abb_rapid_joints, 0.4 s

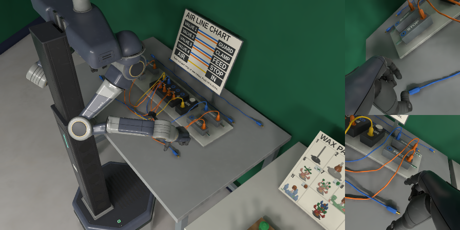R joints -3 -44 55 118 69 -69 -47, 198 -353 928, -1 18 -98, 100 0 -1, 69, tips 15 -10 124, 15 105 124, 6 43 74, -9 40 66, -21 39 60. L joints 4 -48 43 121 59 -56 -50, 196 352 911, 0 0 -100, -100 0 0, 16, tips 17 -25 106, 17 -68 108, 7 -44 74, -10 -40 66, -22 -39 60. Torso joints 706. Base. Camera -377 -1048 1980, 45 56 -70, 79 -61 1
T_ROB_R: MoveAbsJ [-2.8,-44.4,55.2,117.5,68.6,-69.5,-47.2], vmax, fine, tool0;
T_ROB_R: g_MoveTo 68.5;
T_ROB_R: Set_thumb [14.9,-9.6,123.7];
T_ROB_R: Set_index [15.2,104.7,124.1];
T_ROB_R: Set_middle [6.4,43.3,73.9];
T_ROB_R: Set_ring [-9.5,40.2,66.0];
T_ROB_R: Set_little [-20.9,38.8,59.7];
T_ROB_L: MoveAbsJ [3.8,-48.5,43.4,121.1,58.9,-56.3,-50.3], vmax, fine, tool0;
T_ROB_L: g_MoveTo 16.1;
T_ROB_L: Set_thumb [16.9,-24.9,106.4];
T_ROB_L: Set_index [17.2,-68.4,107.6];
T_ROB_L: Set_middle [6.5,-43.7,74.0];
T_ROB_L: Set_ring [-9.6,-40.0,65.8];
T_ROB_L: Set_little [-21.5,-39.0,59.7];
Set_torso [706.0];
Set_base [0.0,0.0,0.0];

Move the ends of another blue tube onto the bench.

T_ROB_R: MoveAbsJ [-6.8,-43.2,63.5,124.7,68.9,-74.6,-39.5], vmax, fine, tool0;
T_ROB_R: g_MoveTo 42.5;
T_ROB_R: Set_thumb [15.4,11.4,114.1];
T_ROB_R: Set_index [15.2,90.0,125.9];
T_ROB_R: Set_middle [6.4,43.5,73.3];
T_ROB_R: Set_ring [-9.5,40.4,65.9];
T_ROB_R: Set_little [-21.2,39.2,59.3];
T_ROB_L: MoveAbsJ [1.9,-47.3,49.0,129.4,58.9,-62.1,-43.9], vmax, fine, tool0;
T_ROB_L: g_MoveTo 15.3;
T_ROB_L: Set_thumb [16.9,-25.9,106.4];
T_ROB_L: Set_index [17.2,-67.9,107.7];
T_ROB_L: Set_middle [6.5,-43.7,74.2];
T_ROB_L: Set_ring [-9.7,-39.9,65.8];
T_ROB_L: Set_little [-21.4,-39.0,59.7];
Set_base [-0.2,-0.1,0.0];
